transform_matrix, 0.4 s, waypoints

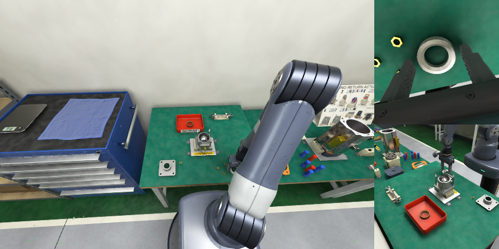R 301 -129 25, 0 0 -100, 0 -100 0, 65. Base. Head -3 50. Camera 18 149 753, 64 -3 -77, -5 -100 0
matrix: 1.000 0.001 0.001 0.301 0.001 -1.000 0.003 -0.129 0.001 -0.003 -1.000 0.025; gripper: 0.065
base: 0.000 0.000 0.000
head: -0.052 0.872

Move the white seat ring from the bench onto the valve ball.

matrix: 1.000 0.001 0.002 0.301 0.001 -1.000 0.001 -0.129 0.002 -0.001 -1.000 0.023; gripper: 0.048
head: -0.050 0.870
